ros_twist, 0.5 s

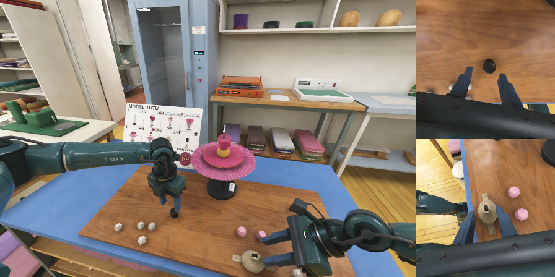R 372 -48 86, -4 71 -71, 100 6 0, 38. L 433 259 73, 0 0 -100, -16 -99 0, 48. Base. Camera 116 27 528, 83 27 -48, 30 -95 0

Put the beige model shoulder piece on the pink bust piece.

right_twist: {linear: {x: -0.004, y: 0.026, z: -0.024}, angular: {x: 0.00, y: 0.02, z: 0.02}}
right_gripper: {position: 0.038}
left_twist: {linear: {x: 0.000, y: 0.000, z: 0.000}, angular: {x: 0.00, y: 0.00, z: 0.00}}
left_gripper: {position: 0.048}
cmd_vel: {linear: {x: 0.000, y: 0.000}, angular: {z: 0.000}}
